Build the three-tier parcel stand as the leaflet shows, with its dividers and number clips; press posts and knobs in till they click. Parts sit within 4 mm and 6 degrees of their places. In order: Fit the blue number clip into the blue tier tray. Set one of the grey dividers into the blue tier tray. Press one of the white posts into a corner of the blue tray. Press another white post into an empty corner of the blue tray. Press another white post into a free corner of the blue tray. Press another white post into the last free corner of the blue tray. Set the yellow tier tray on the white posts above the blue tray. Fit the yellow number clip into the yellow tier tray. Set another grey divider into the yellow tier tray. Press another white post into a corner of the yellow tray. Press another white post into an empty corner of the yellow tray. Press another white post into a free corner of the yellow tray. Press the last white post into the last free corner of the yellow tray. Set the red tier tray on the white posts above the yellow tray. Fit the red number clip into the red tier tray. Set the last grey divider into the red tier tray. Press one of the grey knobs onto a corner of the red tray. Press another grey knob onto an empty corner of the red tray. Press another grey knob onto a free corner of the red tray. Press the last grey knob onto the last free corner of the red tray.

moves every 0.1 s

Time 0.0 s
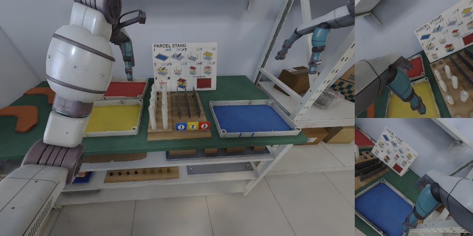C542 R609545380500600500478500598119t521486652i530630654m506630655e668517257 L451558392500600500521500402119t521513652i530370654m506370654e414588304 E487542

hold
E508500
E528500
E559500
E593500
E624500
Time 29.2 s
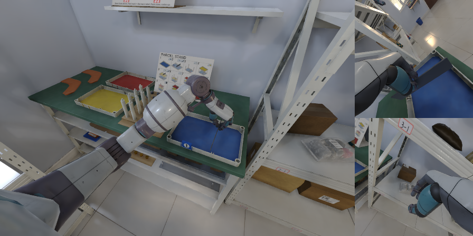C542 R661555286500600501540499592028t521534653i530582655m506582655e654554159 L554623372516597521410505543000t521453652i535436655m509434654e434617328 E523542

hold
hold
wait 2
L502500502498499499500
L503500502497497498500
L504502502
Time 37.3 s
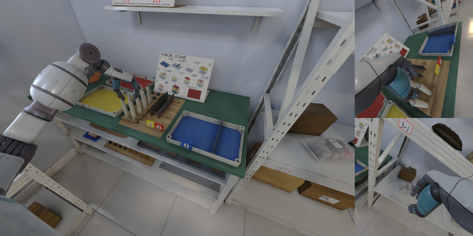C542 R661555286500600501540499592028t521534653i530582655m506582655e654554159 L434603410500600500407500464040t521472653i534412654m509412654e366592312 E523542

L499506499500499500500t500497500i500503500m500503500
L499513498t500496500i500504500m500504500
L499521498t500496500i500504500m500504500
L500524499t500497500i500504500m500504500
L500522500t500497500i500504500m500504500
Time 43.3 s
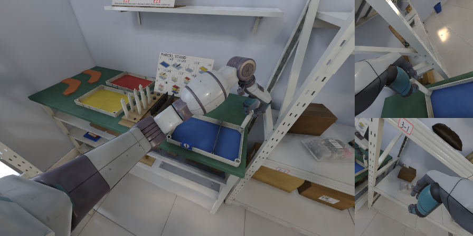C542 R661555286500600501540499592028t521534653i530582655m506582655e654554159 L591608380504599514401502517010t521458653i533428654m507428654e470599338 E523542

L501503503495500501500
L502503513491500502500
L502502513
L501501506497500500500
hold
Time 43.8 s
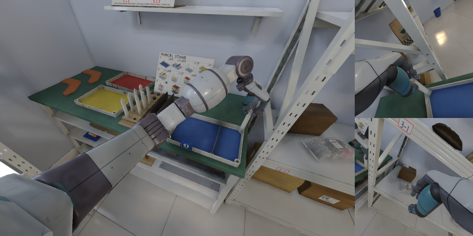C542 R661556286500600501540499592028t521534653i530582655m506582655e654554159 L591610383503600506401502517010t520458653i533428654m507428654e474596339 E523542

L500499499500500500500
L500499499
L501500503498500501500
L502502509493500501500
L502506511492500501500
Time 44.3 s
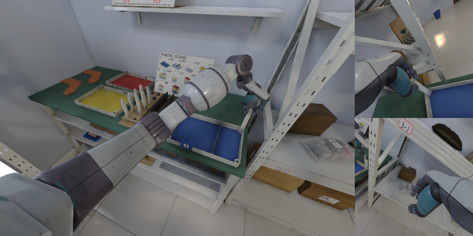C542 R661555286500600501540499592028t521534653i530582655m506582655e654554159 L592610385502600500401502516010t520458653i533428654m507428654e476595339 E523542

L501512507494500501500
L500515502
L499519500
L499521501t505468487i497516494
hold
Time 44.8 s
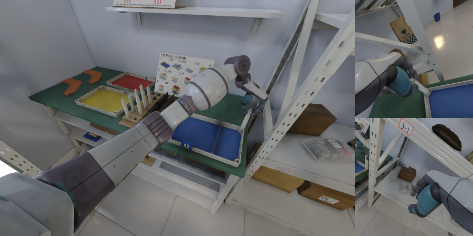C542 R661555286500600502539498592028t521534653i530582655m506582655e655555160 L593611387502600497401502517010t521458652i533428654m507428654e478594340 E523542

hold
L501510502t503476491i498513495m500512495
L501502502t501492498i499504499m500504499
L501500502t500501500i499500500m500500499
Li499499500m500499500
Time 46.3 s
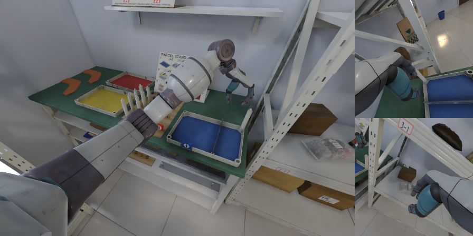C542 R661555286500600502539499592028t521534653i530582655m506582655e654555159 L570597390502600498400502509041t521473653i533412654m509412654e463593343 E523542

L439503510499495501500
L440502510500495501500
L440502509500495501500
L440503509500494501500
L440503510499494501500
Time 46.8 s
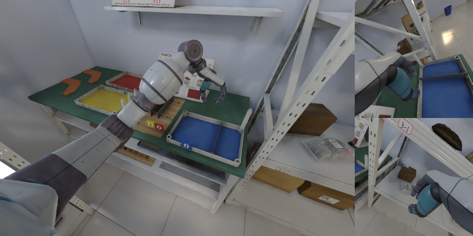C542 R661555286500600502539499592028t521534653i530582655m506582655e654555159 L543598394501600499400501501041t521473653i533412654m509412654e438599341 E523542

L440502510499495501500
L440502510500495501500
L440502510500495501500
L440502510500494501500
L441501510500494501500
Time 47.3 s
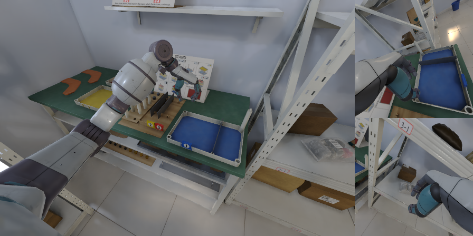C542 R661555286500600502539499592028t521534653i530582655m506582655e654555159 L513599400501600499400501491041t521473653i533412654m509412654e415601337 E523542

L441502509500495500500
L441501510500495500500
L440502510499495501500
L440502510500495501500
L440502510500495501500
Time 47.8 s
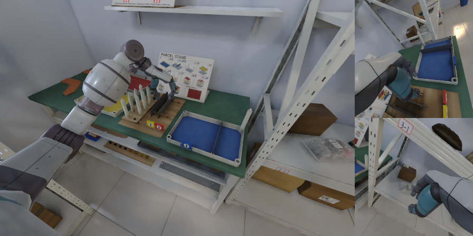C542 R661555286500600502539499592028t521534653i530582655m506582655e654555159 L480600405501600499402501481041t521473653i533412654m509412654e395599329 E523542

L441502509500494501500
L441502509500494501500
L441502510500494501500
L440502510500495501500
L441501510500495500500
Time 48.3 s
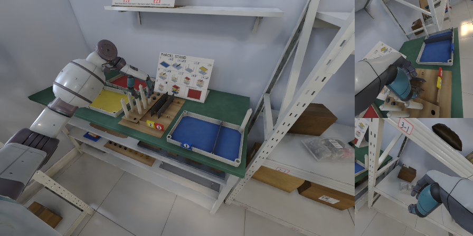C542 R661555286500600502539499592028t521534653i530582655m506582655e654555159 L450601410500600499404500472041t521473653i533412654m509412654e377595320 E523542

L441503509500495500500
L443503509500494501500
L449504508500495501500
L458504507500496501500
L470505505
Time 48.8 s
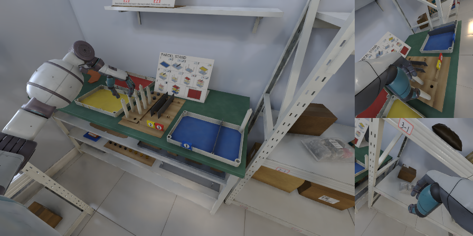C542 R661555286500600502539499592028t521534653i530582655m506582655e654555159 L425602415500600499407500464041t521473653i533412654m509412654e366591313 E523542

L481503504500498501500
L491501502
L497500500
hold
hold
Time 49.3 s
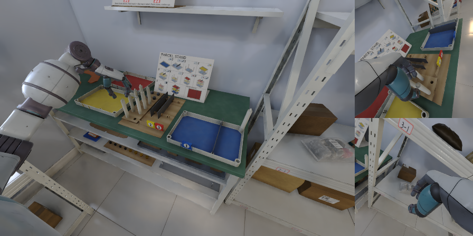C542 R661555286500600501540499592028t521534653i530582655m506582655e654554159 L421603415500600499407499463041t521473653i533412654m509412654e364590312 E523542

hold
L500507501501500500500t501496500i500503500m500503500
L499514501t501495500i500504500m500504500
L499522500t500495500i500504500m500504500
L499524500t500496500i500504500m500504500
L500522500t500497500i500504500m500504500
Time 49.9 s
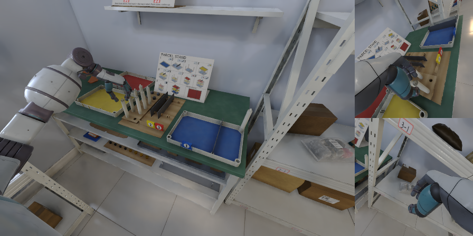C542 R661555286500600501539499592028t521534653i530582655m506582655e654554159 L421610415500600500407500463030t521467653i533416654m509416654e364593310 E523542

L500514500t500497500i500504500m500504500
L501507500t500497500i500504500m500504500
Lt500496500i500504500m500504500
Lt500496500i500504500m500504500
Lt500496500i500504500m500504500
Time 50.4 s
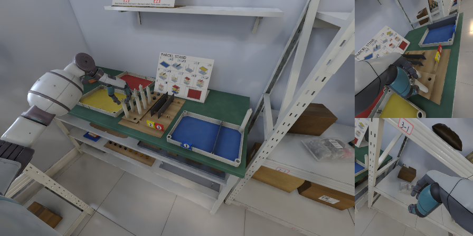C542 R661555286500600501540499592028t521534653i530582655m506582655e654554159 L421614416500600500407500463019t522462653i533423654m509423654e364594309 E523542

Lt500496500i500504500m500504500
L500499500t500501500i500505500m500504500
L500496500t500495498i500502499m500502499
L500491499t502481494i499507497m499507496
L502482498t503468488i498512495m499512494
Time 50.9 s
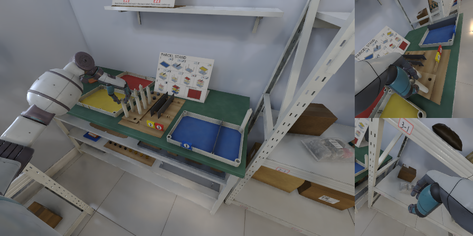C542 R661555286500600501539499592028t521534653i530582655m506582655e654554159 L421613415500600500407500463013t521459653i534426654m509426654e364594309 E523542

L508476495t504467487i497515494m499514493
L523476487i497516494
L538481478501501500500i497517494
L547484473502501501500
L549485472
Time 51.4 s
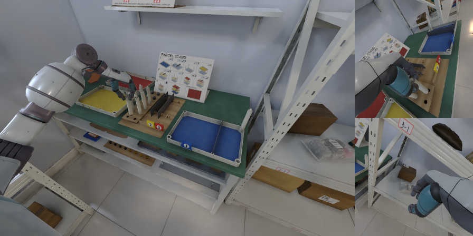C542 R661555286500600501540499592028t521534653i530582655m506582655e654554159 L434602408499600502407500463010t521457652i534426654m509427653e364593310 E523542

L550485472501500500500
L550486472501500499500
L550488472501500500500e513510507
L550492471501500500500
L550496471501501500500
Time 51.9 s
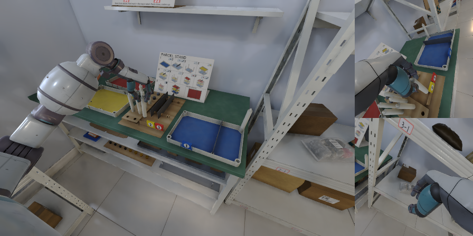C542 R661555286500600501540499592028t521534653i530582655m506582655e654554159 L456596395498600504407499463010t521457652i534426654m509427653e369596313 E523542

L550498471502501500500
L550499471
L551500471501500500500
L551500471501500500500e529514513
L552500471502500500500e532515514
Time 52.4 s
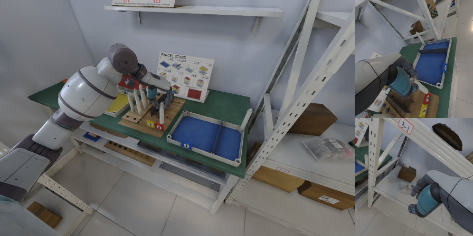C542 R661555286500600501540499592028t521534653i530582655m506582655e654554159 L481595380497600507407499464010t521457652i534426654m509427653e380601318 E523542

L551500471e534514515
L551499471501501500500e536512516
L551500471501501500500e539511515
L551500471e541510514
L551500471502500500500e543509514
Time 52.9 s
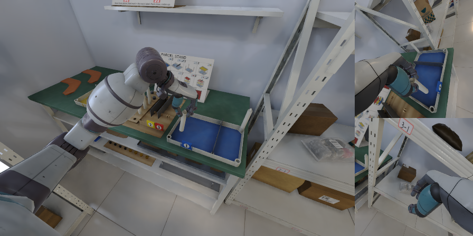C542 R661555286500600501540499592028t521534653i530582655m506582655e654554159 L509595364496599509407500464010t521457652i534426654m509427653e399607326 E523542

L551499470e546509514
L551500470502501500500e548508512
L551499471
L551499471501500500500
L551501471501500500500t505470488i497518493
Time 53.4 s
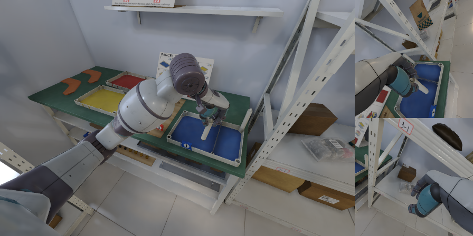C542 R661555286500600501540499592028t521534653i530582655m506582655e654554159 L532595351496599512406500465010t521457652i534426654m509427653e424611332 E523542

L550505471502501501500
L549510472502501501500
L548514472
L546516473501500500500
L540515477502500500500
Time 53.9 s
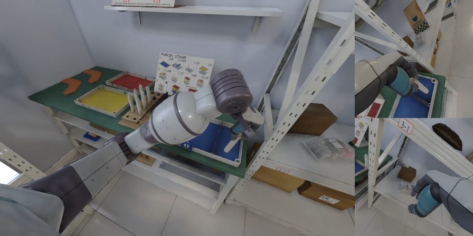C542 R661555286500600501540499592028t521534653i530582655m506582655e654554159 L559600335493599515406499465009t521456652i535426654m509427653e447613332 E523542

L533513481
L523509487
L515506491
L507502496
hold
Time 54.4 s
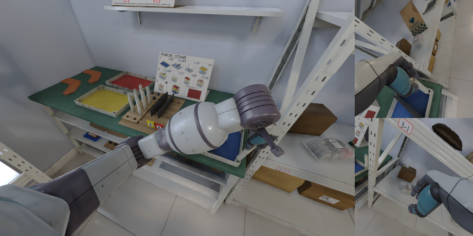C542 R661555286500600501540499592028t521534653i530582655m506582655e654554159 L570604328493598516406499465009t521456652i535426654m509427653e457615330 E523542

L500500500
Lt505471488i495519492
hold
hold
L499505501500501498500
L498509501500501496500
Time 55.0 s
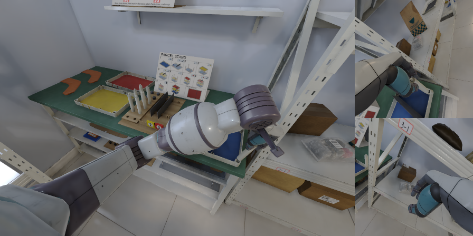C542 R661555286500600501539499592028t521534653i530582655m506582655e654554159 L570604328494599516406500465010t521457652i534426654m508427653e456616329 E523542

L497511501
L498507500
L501504498
L502503497499500500500
L499503503495500498500
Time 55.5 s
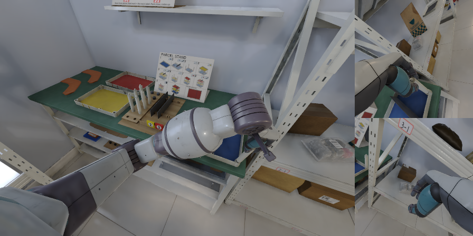C542 R661555286500600501540499592028t521534653i530582655m506582655e654554159 L570608328497599516406503466010t521457652i534426654m508427653e453618327 E523542

L495503511492500497500
L495503512493500497500
hold
hold
hold
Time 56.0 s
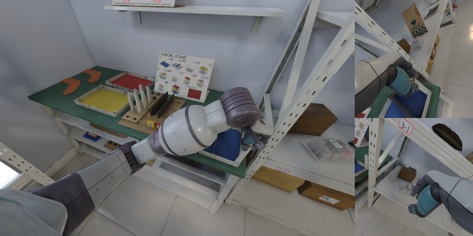C542 R661555286500600501539499592028t521534653i530582655m506582655e654554159 L569609331501600508406503466010t521457652i534426654m508427653e450620326 E523542

hold
L497502506496500498500
L495504511492500497500
L496509510493500497500
L499514504
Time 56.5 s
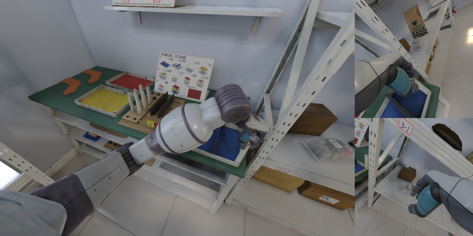C542 R661555286500600501539499592028t521534653i530582655m506582655e654554159 L568610334504600501406504465010t521457652i534426654m508427653e448621325 E523542

L500518500499500500500
L500521500t504470487i497516494
hold
L501520502
hold
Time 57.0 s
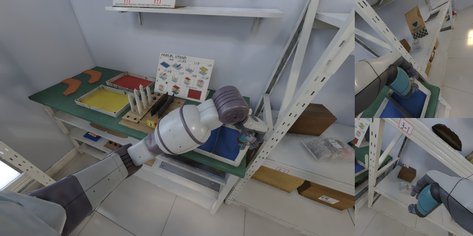C542 R661555286500600502539499592028t521534653i530582655m506582655e655555160 L568611334505600501406505465009t521456652i534426654m508427653e447623325 E523542

hold
L501510501t503477492i498512496m500510496
L501502501t501492498i499504499m500504499
L502501501t500501500i499500500m500500499
L501501501i499500500m500499500
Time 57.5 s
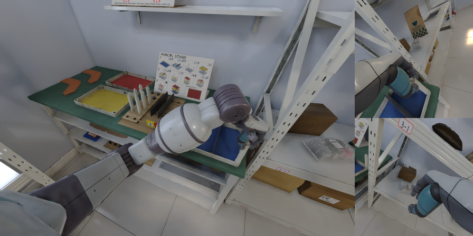C542 R661555286500600501540499592028t521534653i530582655m506582655e654554159 L567610333504600500406504465013t521459652i534425654m508427652e447622325 E523542

L500500500t500500499i500499500
L500498500m500498500
L500489500t500502500i500497500m500497500
L499479501t500507500i500493499m500492500
L493471505t500513501i499488499m500487501
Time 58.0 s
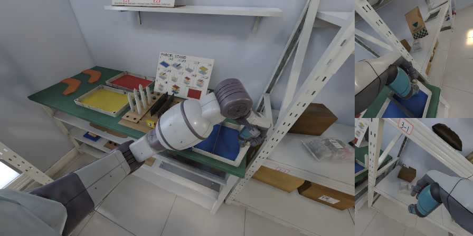C542 R661555286500600501540499592028t521534653i530582655m506582655e654554159 L567605334504600500406504465024t521464652i534419654m508420653e449620326 E523542

L485472510i499491500m501490501
L470481521t500506501m501495501
L458492529t500502501
L451500534
L451501534500500501500
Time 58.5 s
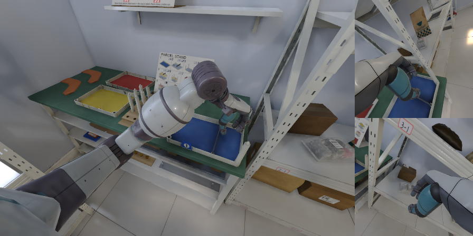C542 R661555286500600502539499592028t521534653i530582655m506582655e654554159 L552598345504600500406504465040t521472653i533412654m509412654e437615330 E523542

L451502533
L452502533500499501500
L452503533
L451502534
L451503534500500501500
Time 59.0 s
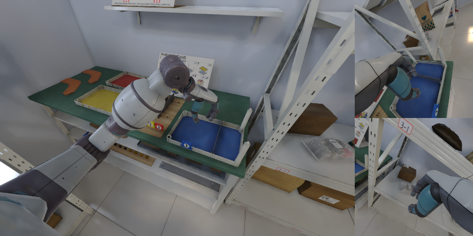C542 R661555286500600502539499592028t521534653i530582655m506582655e654554159 L525599363503600500406503465040t521472653i533412654m509412654e414612328 E523542

L451502534
L452502533
L452502533500499501500
L451502533e470491492
L451503533e473491492
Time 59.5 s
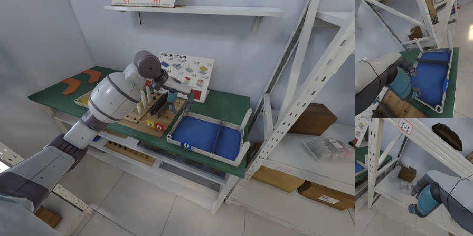C542 R661555286500600502539499592028t521534653i530582655m506582655e654554159 L504600379502600500407502464040t521472653i533412654m509412654e396607324 E523542

L452502533500500501500e474490492
L452501534e476487493
L451502533e477488494
L451503533
L452502533
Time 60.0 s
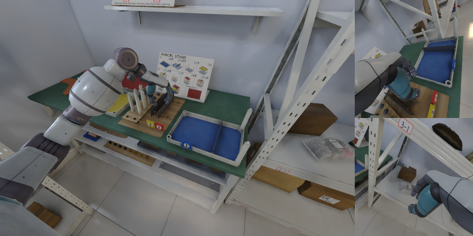C542 R661555286500600501539499592028t521534653i530582655m506582655e654554159 L479601395502600500407502464040t521472653i533412654m509412654e384602321 E523542

L452501534501499501500
L452502533
L451502533
L453502533500500501500
L454502532
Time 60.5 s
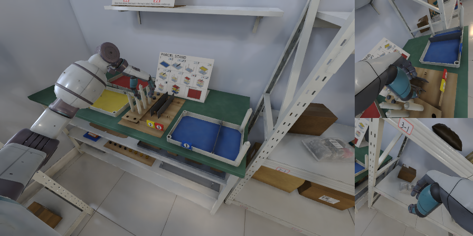C542 R661555286500600502539499592028t521534653i530582655m506582655e654554159 L453602414501600500407501464040t521472653i533412654m509412654e377596320 E523542

L460501528
L466502523
L476501516
L484500510
L493500505
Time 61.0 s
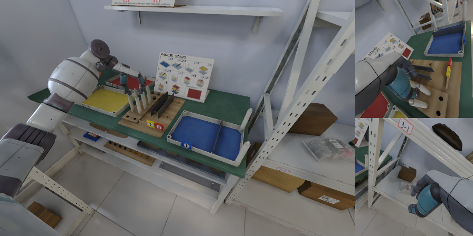C542 R661555286500600501539499592028t521534653i530582655m506582655e654554159 L439603423501600500407501464040t521472653i533412654m509412654e376591322 E523542

hold
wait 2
L500500500
hold
hold
L500506500500499501500t500496500i500502500m500503500
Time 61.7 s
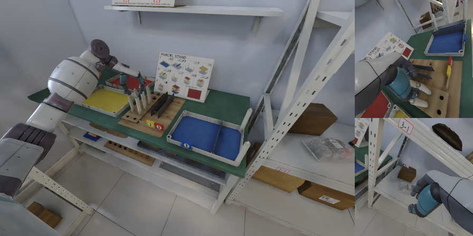C542 R661555286500600501540499592028t521534653i530582655m506582655e654554159 L439603424501600500407501464040t521472653i533412654m509412654e376591322 E523542

L501513500t500494500i500504500m500504500
L501522500m500504500
L501525500t500495500i500504500m500504500
L500521500t500496500i500504500m500504500
L500514500t500496500i500504500m500504500
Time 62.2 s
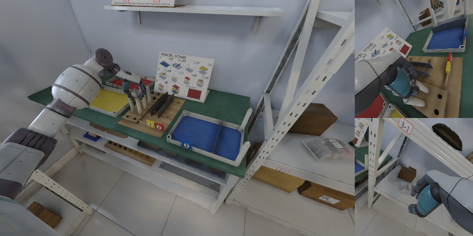C542 R661555285500600501539499592028t521534653i530582655m506582655e654554159 L440613423500600500407500463025t521464653i533418654m509419654e376594320 E523542

L500507500t500496500i500504500m500504500
Lt500496500i500504500m500504500
Lt500496500i500504500m500504500
Lt500496500i500504500m500504500
Lt500498500i500504500m500504500
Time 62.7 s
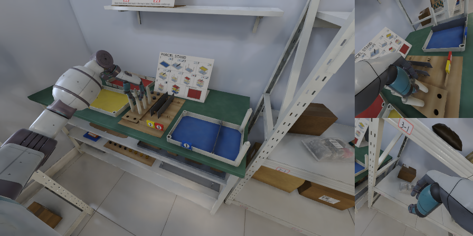C542 R661555286500600501540499592028t521534653i530582655m506582655e654554159 L440614424500600500407500463016t522460654i533423655m509424654e376595320 E523542

L500499500t500499500i501500500m499500500
L500496500t501487496i499505499m499505498
L500492500t502474490i498511496m499511495
L501483500t504466485i497516494m499516492
L506475499t503468487
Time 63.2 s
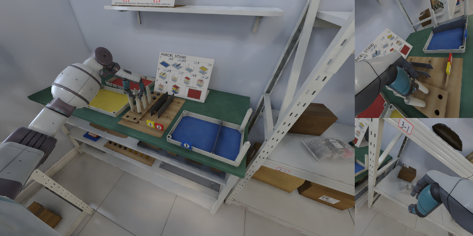C542 R661555285500600501540499592028t521534653i530582655m506582655e654554159 L440609424500600500407500463010t523455652i533424654m508426654e376594320 E523542

L521469498501500501500i497517493m499516492
L536469497502500501500m500516493
L547471496503500501500
L551475495503500501500
L554484495503501501500
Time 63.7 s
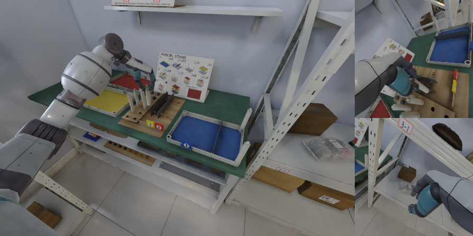C542 R661555286500600501540499592028t521534653i530582655m506582655e654554159 L459595422498600504407499463010t523456653i533424654m509426654e383591327 E523542

L555494495504501501500
L556503495504501501500
L556507495504500501500
L557511495503500501500
L556512494504500501500
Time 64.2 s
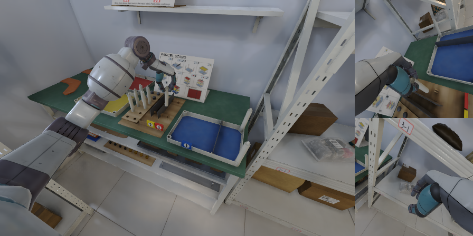C542 R661555285500600501540499592028t521534653i530582655m506582655e654554159 L488597419495599510407499464010t523456653i533424654m509426654e398595333 E523542

L555514495504501501500t501469487i498517494
L552513495504501501500
L546512496
L537509496503500500500
L526507498
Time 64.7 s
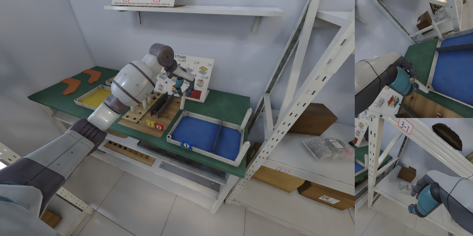C542 R661555285500600501540499592028t521534653i530582655m506582655e654554159 L510603417494599516407500464010t523456653i535425654m509426654e412599337 E523542

L517504498502500500500
L509502499
hold
hold
hold
Lt500470487
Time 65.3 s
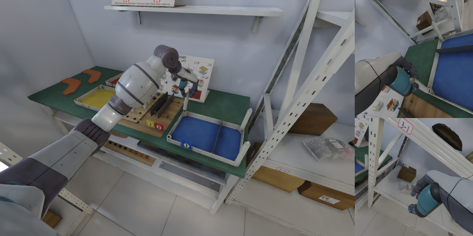C542 R661555285500600501539499592028t521534653i530582655m506582655e654554159 L514604417494598517407500464010t523456653i535425654m509426654e416600337 E523542

hold
hold
L499503501501501499500
L499506501502501497500
L499508501
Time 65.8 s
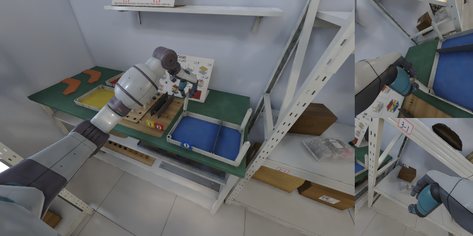C542 R661555286500600501539499592028t521534653i530582655m506582655e654554159 L514605417496598518406502465010t523456652i535425654m509426654e415601336 E523542

L499507501
L500506501
L500506499
L501505497
L501503497
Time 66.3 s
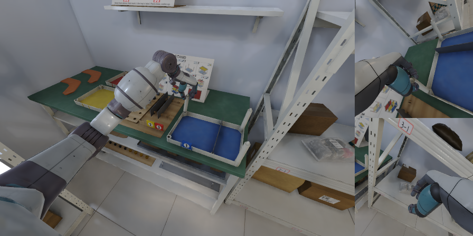C542 R661555285500600501539499592028t521534653i530582655m506582655e654554159 L514608417497598518406503465010t523456652i535425654m509426654e414603335 E523542

L498503504496500498500
L496503511492500497500
L496502511492500497500
hold
hold
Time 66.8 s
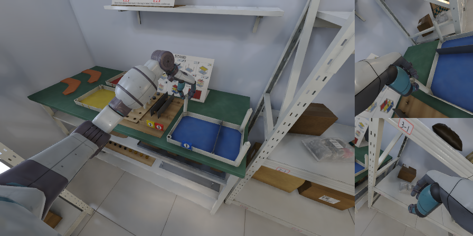C543 R661555285500600501539499592028t521534653i530582655m506582655e654554159 L513609419500600510406503465010t523456652i535425654m509426654e416602336 E523542

hold
hold
L500500500
L498501504498500499500
L496503509493500498500
